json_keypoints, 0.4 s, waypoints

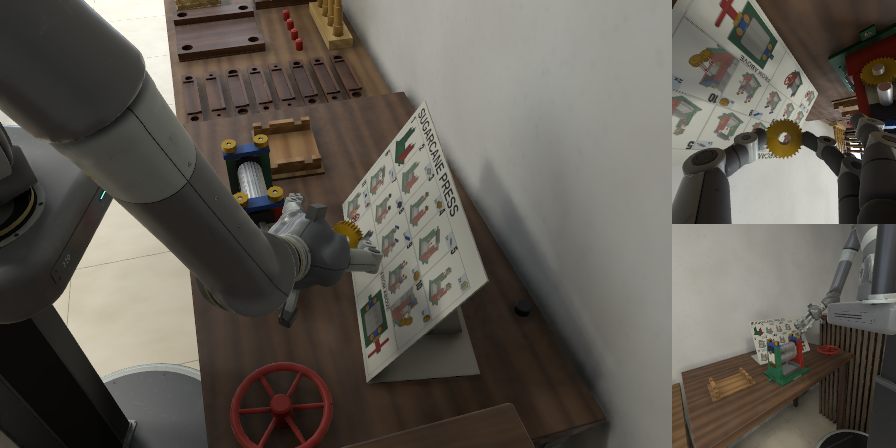R 496 123 224, 32 73 -60, -92 40 0, 43, tips 0 -34 175, 30 95 176, 0 32 178, -30 94 176. Base. Camera 532 -427 845, -6 68 -73, 100 9 0
{"arm": {"points": [457.2, 35.7, 295.8, 524.7, 110.7, 223.7, 467.5, 136.0, 223.6], "thumb": [0.0, -33.7, 175.4], "index": [30.3, 94.9, 176.1], "middle": [0.0, 32.2, 177.8], "ring": [-30.3, 94.1, 176.3]}, "base": [0.0, 0.0, 0.000]}

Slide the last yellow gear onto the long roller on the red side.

{"arm": {"points": [434.3, 19.2, 282.1, 469.3, 120.5, 223.1, 422.0, 125.7, 223.1], "thumb": [0.0, -12.4, 168.7], "index": [30.3, 94.6, 176.2], "middle": [0.0, -0.7, 165.9], "ring": [-30.3, 94.0, 176.4]}}
